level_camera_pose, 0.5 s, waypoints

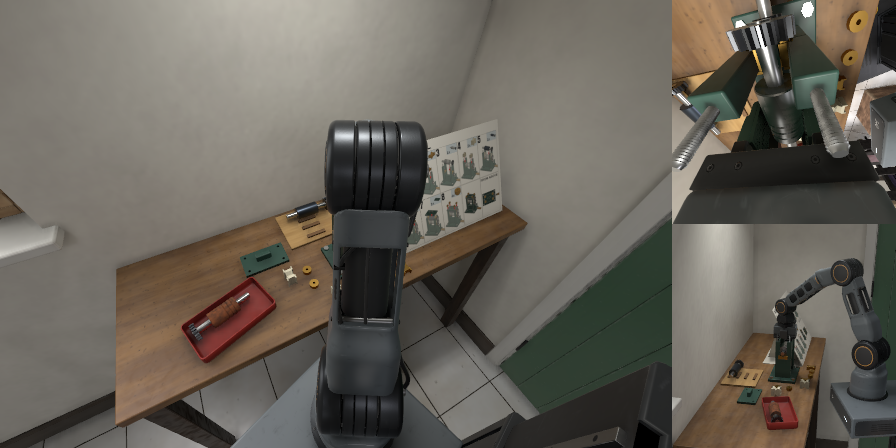R 51 549 534, 0 100 0, 45 0 -89, 40. Base. Head -45 46. Camera 1443, 0 72 70, 100 0 0
R513637384500600500545500411040 B500500500 E500500

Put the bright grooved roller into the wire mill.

R513639384500600500545500411030
